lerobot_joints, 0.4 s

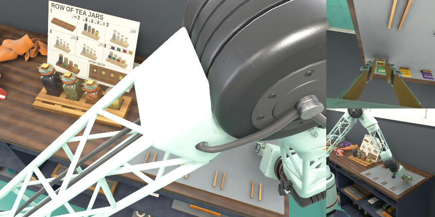R joints 62 39 114 84 38 -137, 585 -612 887, 69 2 -73, -1 100 1, 36. Torso joints 22. Base. Camera 50 -351 1656, 60 15 -78, 29 -96 4
{"j1.pos": 62.4, "j2.pos": 38.7, "j3.pos": 113.9, "j4.pos": 83.8, "j5.pos": 38.3, "j6.pos": -137.1, "grip.pos": 20, "t1.pos": 22.2, "forward.pos": 0.0, "left.pos": 0.0, "turn_left.pos": 0.0}

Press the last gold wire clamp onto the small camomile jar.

{"j1.pos": 56.8, "j2.pos": 36.8, "j3.pos": 107.7, "j4.pos": 51.7, "j5.pos": 29.8, "j6.pos": -101.6, "grip.pos": 20, "t1.pos": 22.1, "forward.pos": 0.0, "left.pos": 0.0, "turn_left.pos": 0.0}
